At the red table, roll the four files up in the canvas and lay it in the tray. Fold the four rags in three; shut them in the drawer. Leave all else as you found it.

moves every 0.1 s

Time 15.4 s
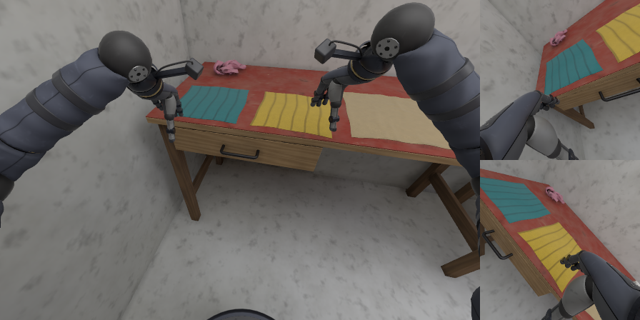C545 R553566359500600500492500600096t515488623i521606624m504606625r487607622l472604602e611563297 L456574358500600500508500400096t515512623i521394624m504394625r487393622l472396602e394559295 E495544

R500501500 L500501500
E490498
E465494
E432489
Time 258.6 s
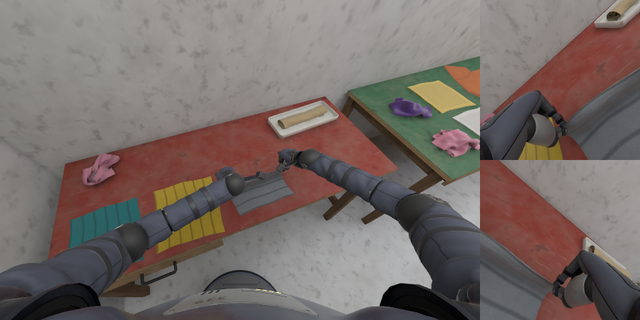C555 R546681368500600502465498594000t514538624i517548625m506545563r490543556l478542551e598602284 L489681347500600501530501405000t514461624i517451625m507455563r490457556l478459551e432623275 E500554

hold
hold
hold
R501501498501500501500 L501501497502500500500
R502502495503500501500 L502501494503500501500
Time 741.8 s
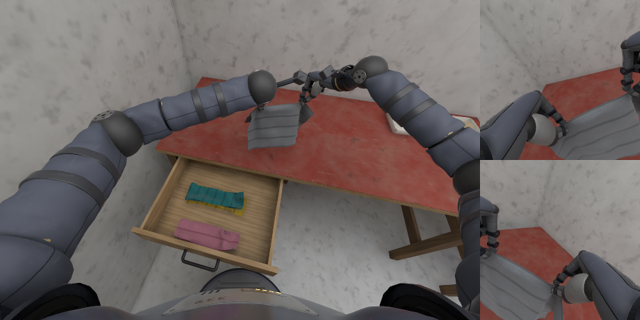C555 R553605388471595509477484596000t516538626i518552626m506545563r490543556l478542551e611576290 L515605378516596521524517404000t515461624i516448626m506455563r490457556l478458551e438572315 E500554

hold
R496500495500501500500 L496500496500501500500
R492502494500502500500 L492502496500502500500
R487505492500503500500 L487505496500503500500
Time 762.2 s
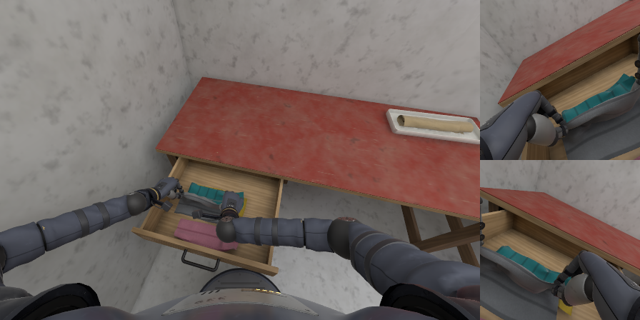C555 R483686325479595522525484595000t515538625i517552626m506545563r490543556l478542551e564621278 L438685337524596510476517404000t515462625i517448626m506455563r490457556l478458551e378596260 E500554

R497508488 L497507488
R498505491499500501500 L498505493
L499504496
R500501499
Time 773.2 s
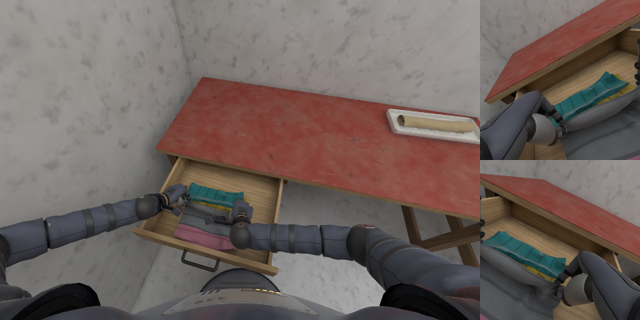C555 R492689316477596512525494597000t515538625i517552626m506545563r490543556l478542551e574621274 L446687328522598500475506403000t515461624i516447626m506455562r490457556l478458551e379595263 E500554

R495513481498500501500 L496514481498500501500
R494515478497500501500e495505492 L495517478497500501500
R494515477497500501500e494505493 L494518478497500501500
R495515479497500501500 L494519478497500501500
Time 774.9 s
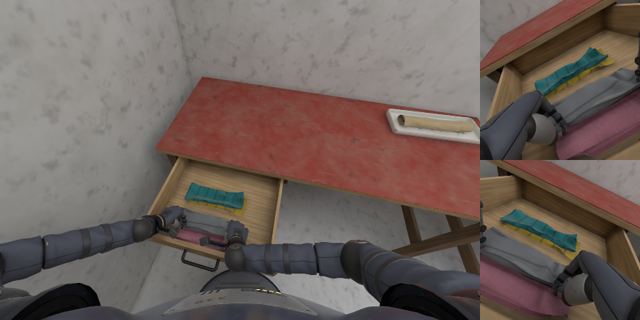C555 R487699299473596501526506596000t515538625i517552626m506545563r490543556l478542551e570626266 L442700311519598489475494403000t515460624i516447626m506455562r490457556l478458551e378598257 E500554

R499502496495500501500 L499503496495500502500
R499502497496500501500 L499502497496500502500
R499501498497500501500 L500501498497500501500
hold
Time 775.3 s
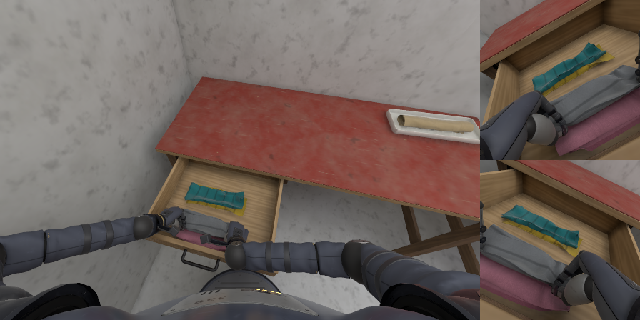C555 R487699297472596495526512596000t515538625i517552626m506545563r490543556l478542551e571626266 L441700309517597483475488404000t515460624i516447626m506455562r490457556l478458551e378596260 E500554

L500501500
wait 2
Rt502523490i504477489m500500501r500500501l500500501 Lt501489496i502513495m500500501r500500501l500500501
R500501499499500500500t501511495i502490495m500499505r500499502 L500501499499500500500t501497498i501504498m500501505r500502503l501502502
R500501498t500497499i499507500m500499509r500499505l501498504 L500501498t500506500i499493500m500502508r500501505l501502505
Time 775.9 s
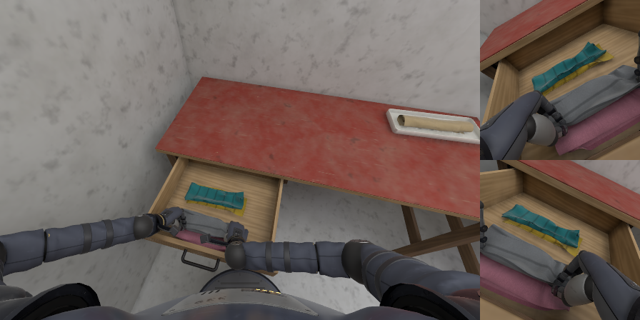C555 R487699297472596495525513596000t516538624i517553626m506544566r490543557l478542552e571626266 L441700309517597482475487404000t515461624i516447626m506456566r490458558l478460552e378596261 E500554

R500501498499500500500t499492500i498511500m500501508r500498505l501497507 L499501498499500500500t500509500i499490499m500500506r500501505l501502507
R500502498498500501500t499490501i498512500m500500506l501498506 L499501498498500500500t500510500i498489499m500500504r500501504
R500501498t500493501i499508500r500500502 Lt500506500i499493500m500500502r500500502
R500501498499500500500t500498500i500503500r500500502l500500502 L500501499499500501500t501502500i500498500m500500502r500500502l500500502
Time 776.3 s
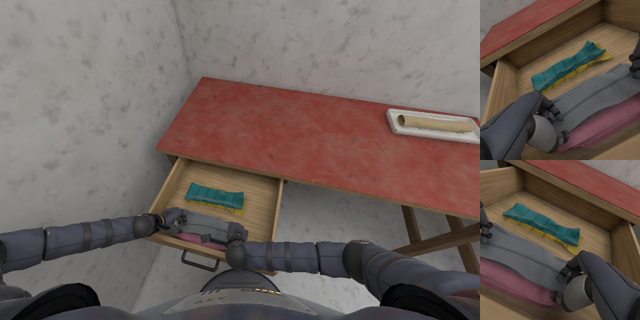C555 R487699296471595493525515596009t515530625i515564625m506544574r490541562l479539558e571626266 L441700308517597481475485404009t515470624i515436625m507457571r490459563l479461558e378595261 E500554

Rm500500501r500500502 L500501498m500500502r500500502
Ri500499500r500500502 Lt500499500m500500502r500500502
Rr500500502 Lm500500502r500500502
hold
Rr500499501 Lr500501501
R500500500r500499501 L500500500
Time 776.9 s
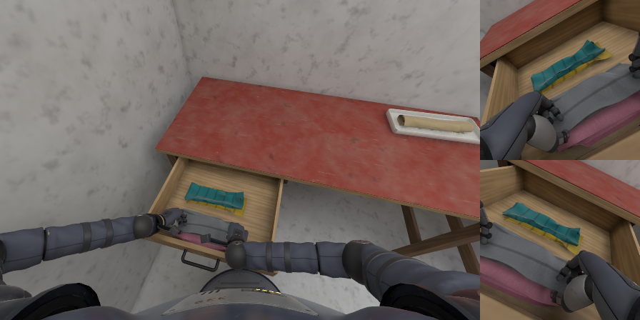C555 R487699296471596492525515596008t515530624i515563625m506544574r490541565l478539559e571626266 L441700308516597480475485404008t515470624i516437625m507456574r490459566l478461560e378595261 E500554

R499496500e501497504 L500496500
R500492500 L500492500
R501486499501500500500 L500486500501500499500
R501480499502500500500 L499479500502500499500
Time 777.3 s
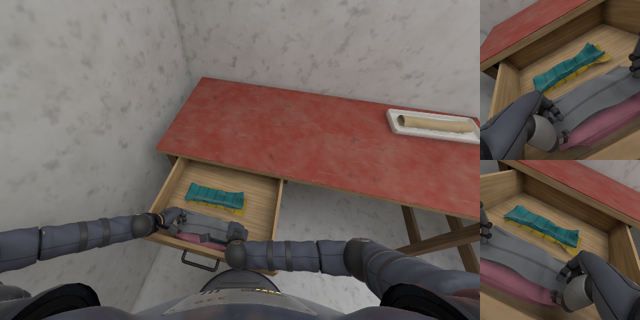C555 R487695296471596493525515596008t515530624i515563625m506544574r490540566l478539559e572625267 L441697308517597481475485404008t515470624i516437625m507456574r490460566l478461560e377593261 E500554

R502473501504500499500 L498472501504500499500
R504469503505500498500e507496506 L498467503505500499500
R505467504506500498500e507495508 L498465506506500498500
R505468505506500499500e507495508 L498467508506500498500
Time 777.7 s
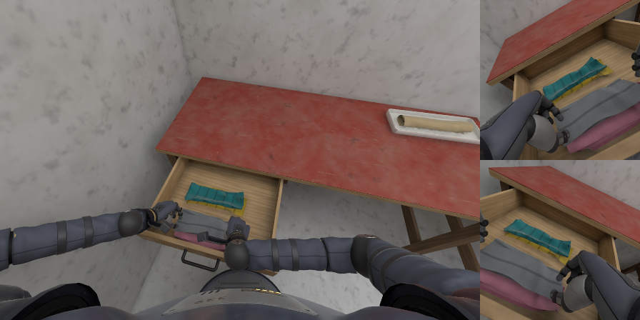C555 R488682297473596500526507596008t515530624i515563625m506544574r490540566l478539559e575624269 L440682310518598488475493403008t515470624i516437625m507456574r490460566l478461560e371585257 E500554

R505473505505500499500 L499472507505500499500
R504478504504500499500 L499477506504500499500
R503484504503500499500 L499484505
R502490503 L499490503501500499500
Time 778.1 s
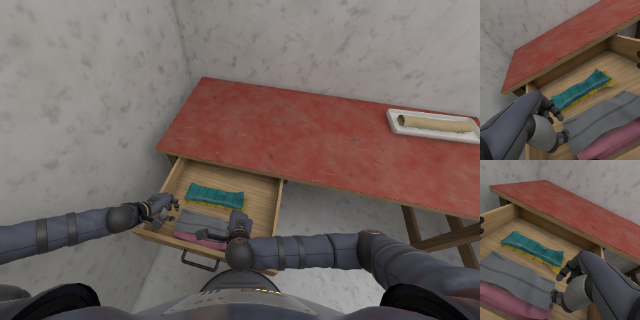C555 R490671299474596506526501597008t515530624i515563625m506544574r490540566l478539559e577622271 L439671312520598494475499403008t515470624i516437625m507456574r490460566l478461560e368580254 E500554

L500495501
hold
hold
hold
Lt504499501i499496501m500500501
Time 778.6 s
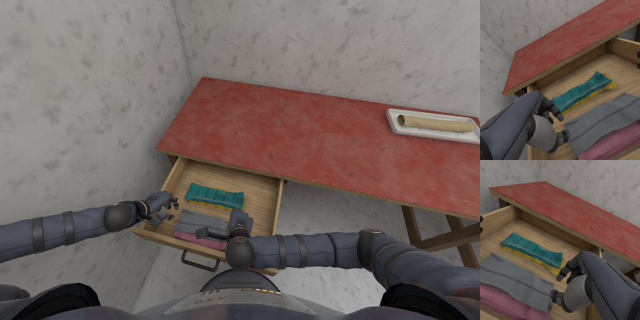C555 R490670300475597506526500597008t515530624i515563625m506544574r490540566l478539559e577622271 L439670313520598494475500403008t515469624i516437625m507456574r490460566l478461560e367579254 E500554

Lt527488498i499475501m499498517r500500505l501500501
Lt546469485i500448492m497474544r499491535l500501513
Lt546452469i508436479m495422545r494449554l493478540
Lt522444457i509450476m495394509r493404531l482437538
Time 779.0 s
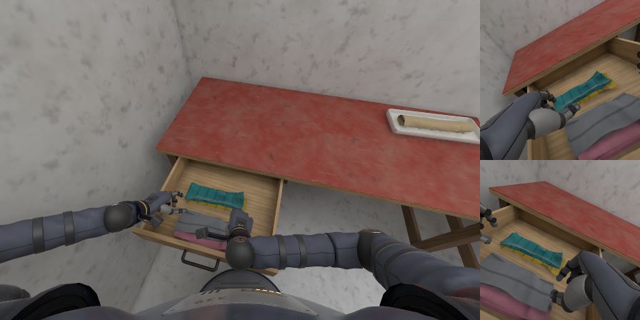C555 R490670300475597506526500597008t515530624i515563625m506544574r490540566l478539559e577622271 L439670313520598494475500403026t567434605i519378614m502408627r487434615l477454589e367579254 E500554

Lt495453462i509470479m501422488r494411501l481418510
Lt491474477i506488489m503468483r497444478l485441490
Lt494493494i503503502m503497497l496481490
Lt500505506i500540519m501521512r500503502l499498498
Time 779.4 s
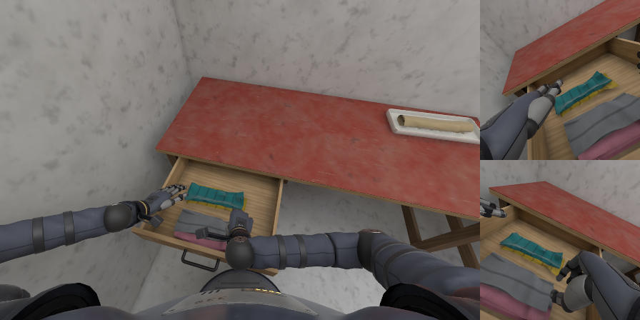C555 R490670300475597506526500597008t515530624i515563625m506544574r490540566l478539559e577622271 L439670313520598494475500403025t561399575i526363603m504354610r482357600l459384592e367579254 E500554

Lt498517517i496585505m501576512r503554520l503522512
Lt487526522i495589463m501602474r507597496l513562505
Lt475529519i496556449m501578442r507590455l519577473
Lt478518510r509549442l514554455
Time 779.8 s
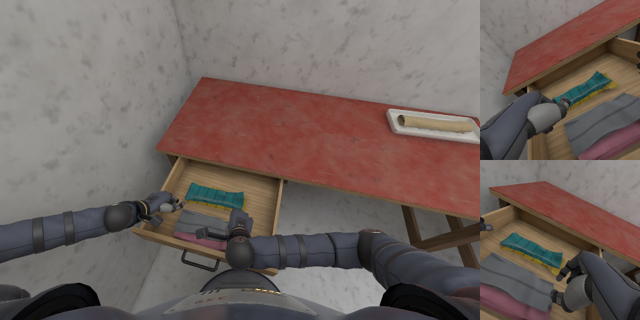C555 R490670300475597506526500597008t515530624i515563625m506544574r490540566l478539559e577622271 L439670313520598494475500403000t543427600i521459573m505460578r491460585l473459585e367579254 E500554

Lt488511505r502510461l507517459
Lt497504501i500500494m500500493r499501489l503500484
Lt499503501r499499494l501500494
R502500500t500491500i499509500 L500501498t499502500l501499497
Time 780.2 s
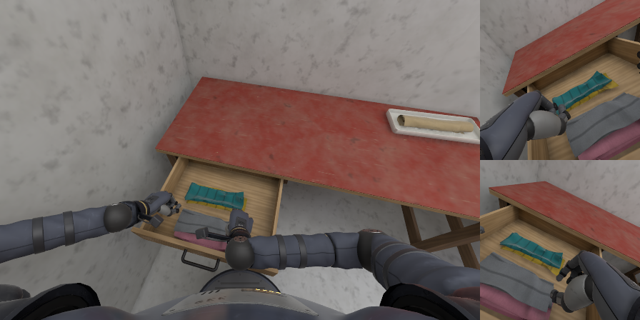C555 R490670300475597506526500597009t515530624i515563625m506544574r490540566l478539559e577622271 L439670313520598494475500403000t536434602i521458564m505460564r490463560l478463557e367579254 E500554

R504499499501500499500t500483500i499517500 L500501494501500500500
R507497499t500476500i500524500 L500501488501500501500t498501500r500500499
R510495498501500499500t500476500i500523500 L501500482501500501500t499500500
R513494498501500498500t500484500 L501500475502500501500
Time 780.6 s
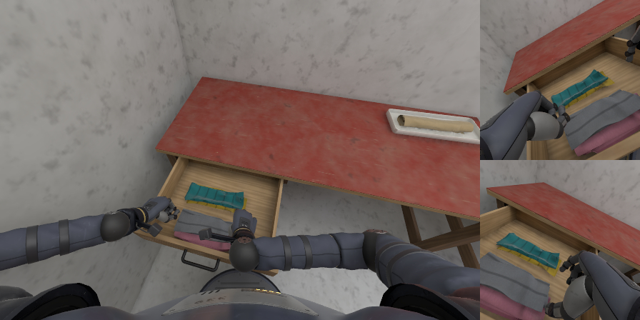C555 R494668299476597508526499597048t515504625i515590626m506544574r490540566l478539559e579621271 L439670306519598496475501403000t535435602i521458564m505460564r490462559l478462555e367579251 E500554

R517493497501500497500e512494502 L501501468502500501500e496494486
R520491497502500497500e515492502 L501502463502500501500
R521490497502500497500e517493500 L502503460502500501500
R522491498501500497500e518493499 L503506458502500502500
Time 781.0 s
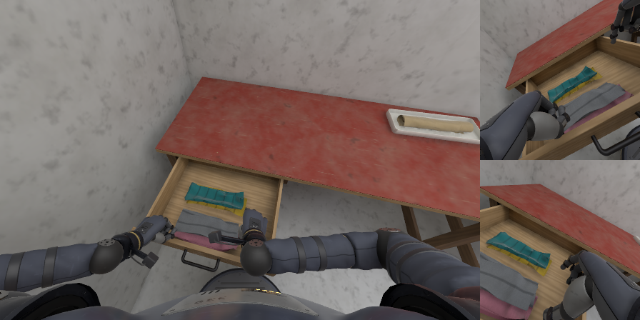C555 R503664298481598510526495597055t515499625i515594626m506544574r490540566l478539559e586619271 L440671290517598499475504403000t535435602i521458564m505460564r490462559l478462555e365576244 E500554

R523492500501500497500e518492499 L504508459502500501500
R522493501502500497500e518491498 L505510460502500501500
R522494501502500497500e518491498 L506512460502500501500
R523494501502500497500e519490498 L507515460502500501500
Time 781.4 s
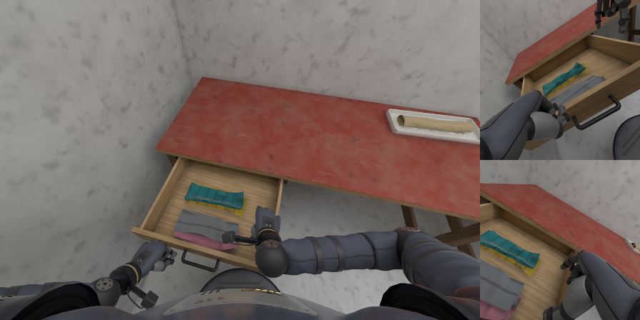C555 R513661298485598512525492596055t515499625i515594626m506544574r490540566l478539559e594615270 L442675272516599502475506403000t535435602i521458564m505460564r490462559l478462555e365579238 E500554

R524494501501500497500e520489497 L508518462
R527494501501501497500e522487496 L510523468502500502500
R532494502502501497500e526484494 L513530476502500503500
R534495502502500496500e527481493 L514536485502500503500
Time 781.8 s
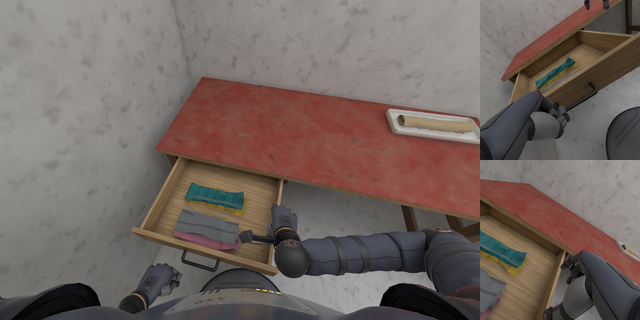C555 R526657299490598515525488596055t515499625i515594626m506544574r490540566l478539559e604609268 L447686260513599505475508404000t535435602i521458564m505460564r490462559l478462555e370589233 E500554

R534495502501500496500 L515539491501500503500
R531495502501501496500 L513538497501500503500
R528495501501501496500 L510537501501500502500
R524496500501500496500 L508533503
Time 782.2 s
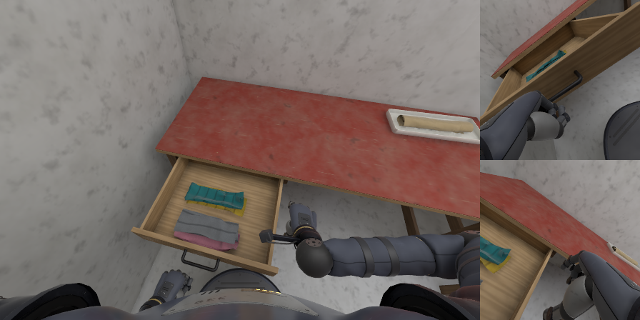C555 R539655300496599517525485596055t515499625i515594626m506544574r490540566l478539559e614601264 L452703259510599507475509404000t535435602i521458564m505460564r490462559l478462555e379603231 E500554

R519497500501500497500 L506527503500500501500
R514498499501501498500 L504520504
R510499499501501498500 L502514503500500501500
R506500500e503495502 L501508502
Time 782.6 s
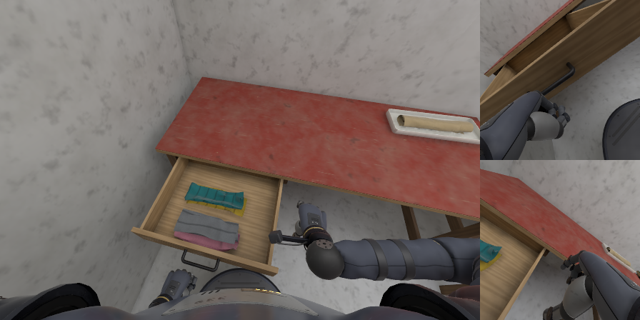C555 R545654300499598518525483595055t515499625i515594626m506544574r490540566l478539559e619597261 L453710260509599507475509404000t535435602i521458564m505460564r490462559l478462555e384609231 E500554

L501504500
hold
hold
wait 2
L502501501
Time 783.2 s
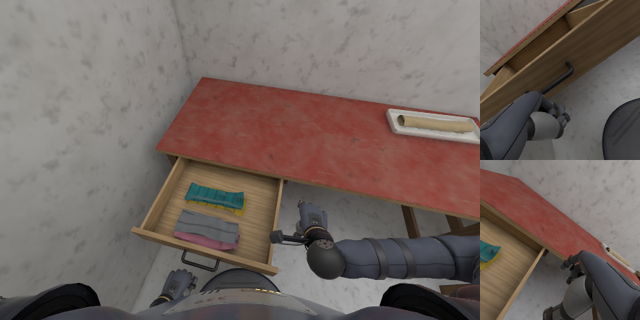C555 R545654300499598518525483595055t515499625i515594626m506544574r490540566l478539559e619596262 L453711260508599507475509404000t535435602i521458564m505460564r490462559l478462555e385610231 E500554

L504501501
L506500502e503503504
L507500502500500501500
L509500503
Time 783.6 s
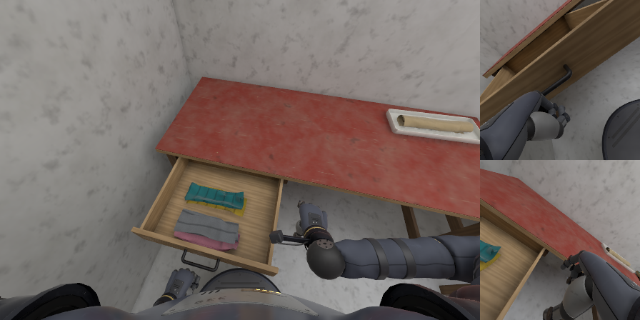C555 R545654300499598518525483595055t515499625i515594626m506544574r490540566l478539559e619596262 L456710261508599507475509404000t535435602i521458564m505460564r490462559l478462555e386611232 E500554

L510501504501500501500
L508501509
L506501512
L505501515
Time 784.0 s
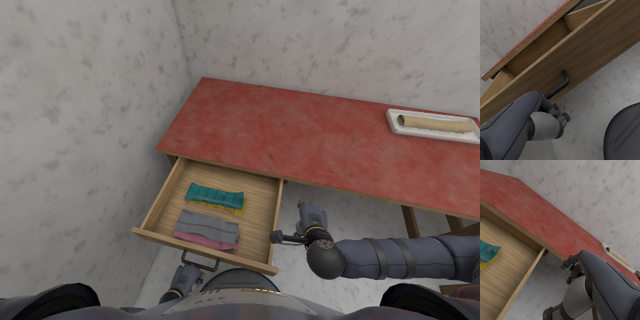C555 R545654300499598518525483595055t515499625i515594626m506544574r490540566l478539559e619596262 L459711264507599508475509404000t535435602i521458564m505461563r490462559l478462555e388613233 E500554

L504501517
L506501522
L506500525m500499502
L506500525m500498502
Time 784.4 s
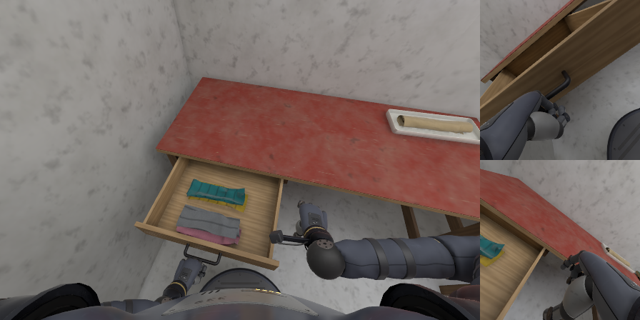C555 R546654300499598518525483595055t515499625i515594626m506544574r490540566l478539559e619596263 L461711271507599509475511404000t535435602i521458564m506461562r490462559l478462555e390614235 E500554

L506500524e503502516
L506500523
R500501501 L506500524
L506500524m500498503
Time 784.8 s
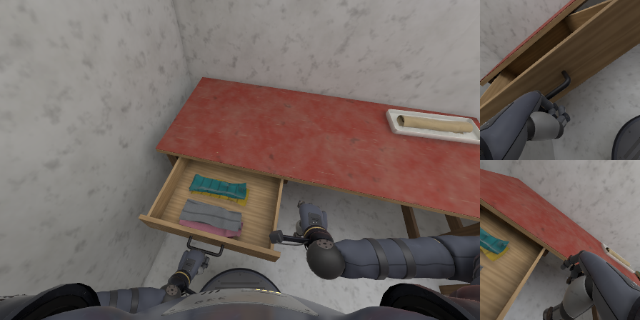C555 R546654300499598518525483595055t515499625i515594626m506544574r490540566l478539559e619596263 L463711278508599509475511404000t535435602i521458564m506461561r490462559l478462555e391615239 E500554

L506500524
L506500524m500498504
L506500524
L506500524m499498505
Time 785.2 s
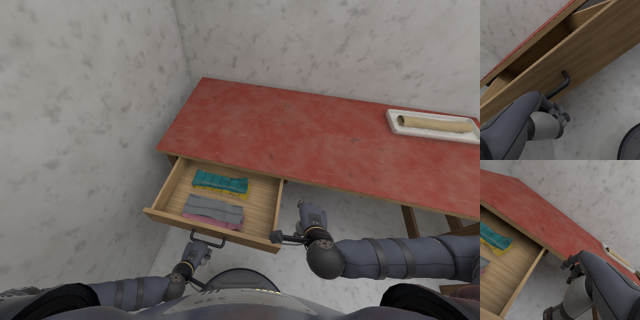C555 R545654300499598518525483595055t515499625i515594626m506544574r490540566l478539559e619596263 L465711285508599509475511404000t535435602i521458564m506460562r490462559l478462555e393616242 E500554

L506500524
L506500523m499498505
L506500523m500498504
L506500524e505501519
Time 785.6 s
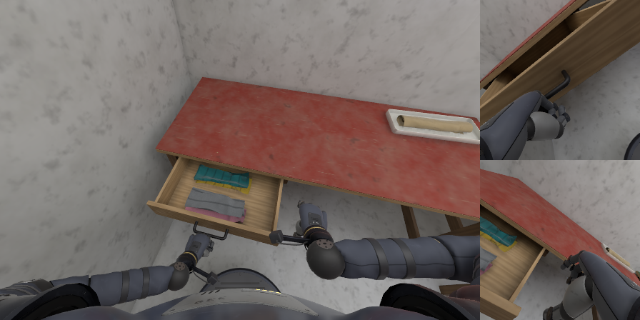C555 R545653300499598518525483595055t515499625i515594626m506544574r490540566l478539559e619596263 L467711292508599509475511404000t535435602i521458564m505460565r490462559l478462555e395617246 E500554

L506500524
L506500523
L506500523m500498502
L506500523
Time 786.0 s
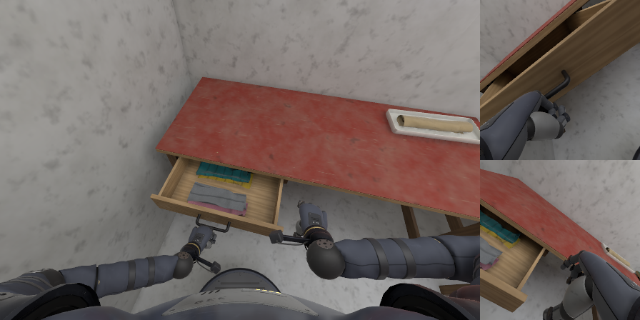C555 R545653300499598518525483595055t515499625i515594626m506544574r490540566l478539559e619596263 L468711299508599509475511404000t535435602i521458564m505459565r490462559l478462555e397618250 E500554

L506500523
L506500523m500499502
L506500524
L506500524
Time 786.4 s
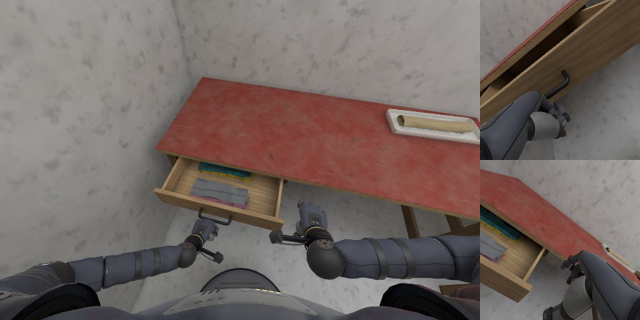C555 R545653300499598518525483595055t515499625i515594626m506544574r490540566l478539559e619596263 L470711306508599510475511404000t535435602i521458564m505459565r490462559l478462555e399619254 E500554

L506500523m500499501
L506500523
L506500523e507498519
L506500523e507497520
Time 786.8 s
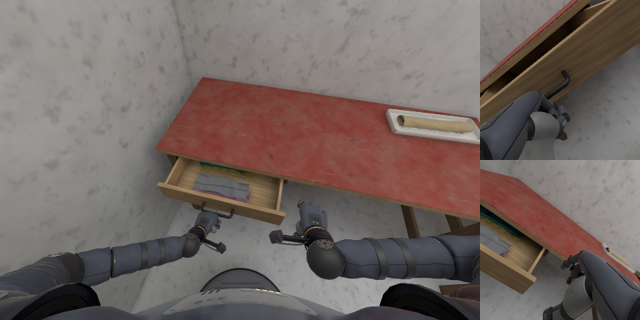C555 R545653300499598518525483595055t515499625i515594626m506544574r490540566l478539559e619596263 L472711313508599510475511404000t535435602i521458564m506460563r490462559l478462555e402619258 E500554

L506500523
L506500523
L506500523
L506500523m500499503
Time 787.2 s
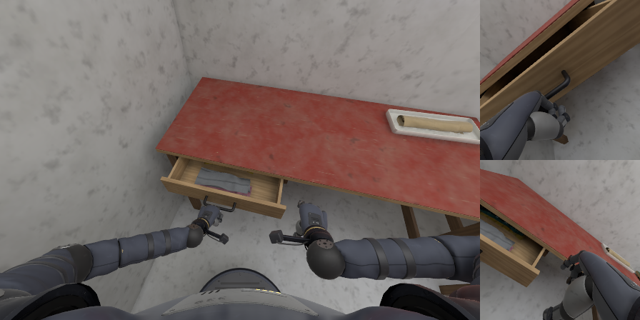C555 R545653300499598518525483595055t515499625i515594626m506544574r490540566l478539559e619596263 L474711320507599510475511404000t535435602i521458564m506460563r490462559l478462555e405619263 E500554

L506500523
L506499523
L506499523
L506499523499500500500
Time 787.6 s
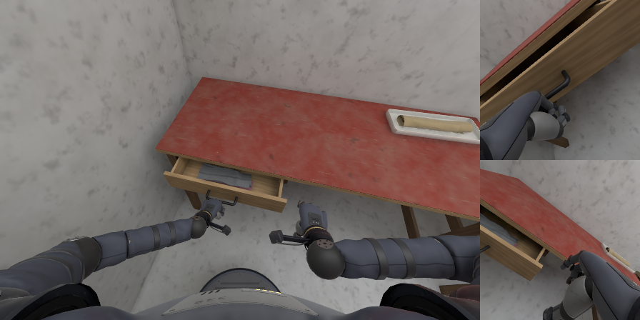C555 R545653300499598518525483595055t515499625i515594626m506544574r490540566l478539559e619596263 L476711327508599510475511404000t535435602i521458564m506460564r490462559l478462555e408619267 E500554

L506499523
L506499522e509495519
L505499521499501501500m499498503
L505499520
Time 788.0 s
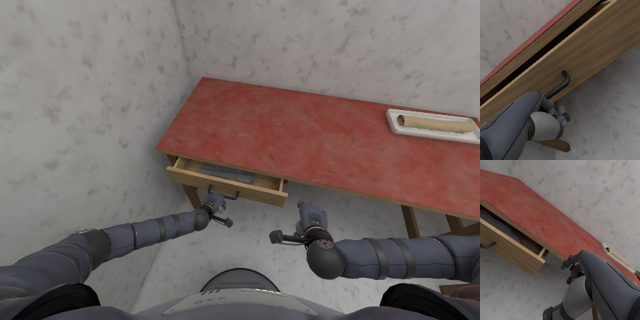C555 R545653300499598518525483595055t515499625i515594626m506544574r490540566l478539559e619596263 L477711334508599510475512404000t535435602i521458564m505460564r490462559l478462555e412619271 E500554

L505499518
L505499516
L504499514
L504499513m500498502
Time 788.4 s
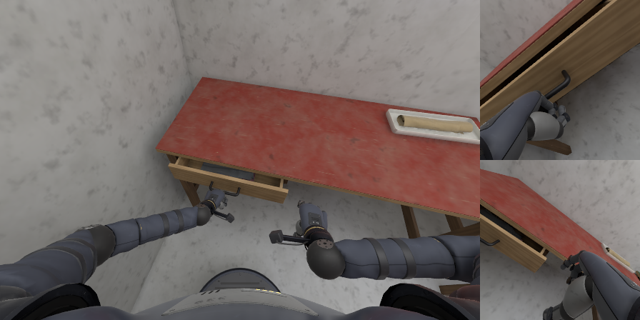C555 R545653300499598518525483595055t515499625i515594626m506544574r490540566l478539559e619596263 L478711338508599510475512404000t535435602i521458564m505460564r490462559l478462555e414619273 E500554

L504499512
hold
Lm501499502
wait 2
L502499507
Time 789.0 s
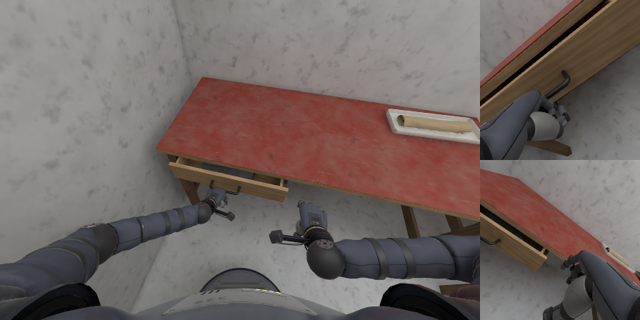C555 R545653300499598518525483595055t515499625i515594626m506544574r490540566l478539559e619596263 L479711339508599510475512404000t535435602i521458564m506460564r490462559l478462555e415619274 E500554

L502499508m500499503
L503499510
L503499511
L503499511m499498503
